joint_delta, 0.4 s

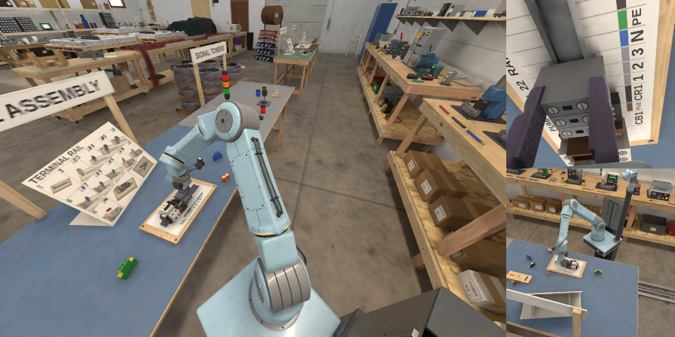R joints 22 45 42 101 -54 57 -99, 577 56 928, 0 0 -100, -86 -52 0, 35. Torso joints 528. Base. Camera 5 133 1521, 58 -46 -67, -62 -78 0

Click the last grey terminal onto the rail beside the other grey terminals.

R500500500500500500500515 B500500500
